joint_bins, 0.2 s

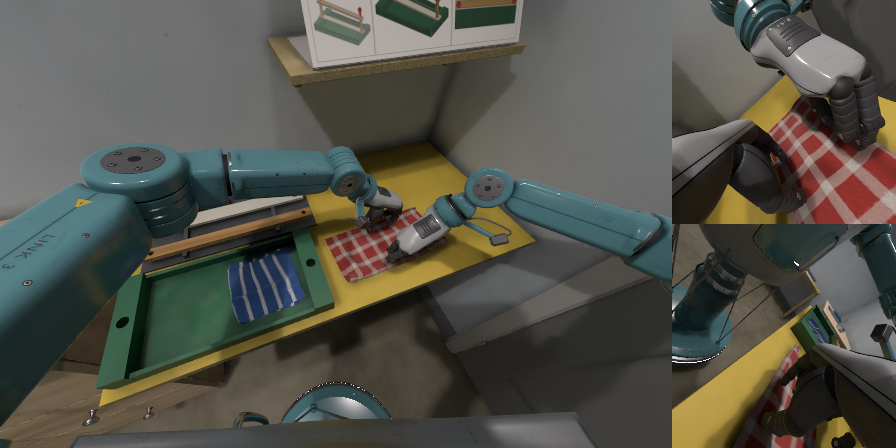R joints 72 55 -74 109 102 -61 -73, 445 -165 21, 19 8 -98, -38 93 0, 27, tips 15 17 125, 15 76 126, 6 43 75. L joints 95 2 -102 73 83 -40 6, 531 -129 22, 0 0 -100, -38 93 0, 28, tips 15 -17 124, 15 -77 125, 6 -44 74. Torso joints 211. Base. Head -2 52. Camera 185 -3 477, 62 -2 -79, -4 -100 0

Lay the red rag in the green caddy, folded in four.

126 127 127 126 127 130 126 73 128 128 128 128 128 128 128 128 128 125 127 127 126 127 129 126 75 128 128 128 128 128 128 128 128 128 128 128 128 128 128 128
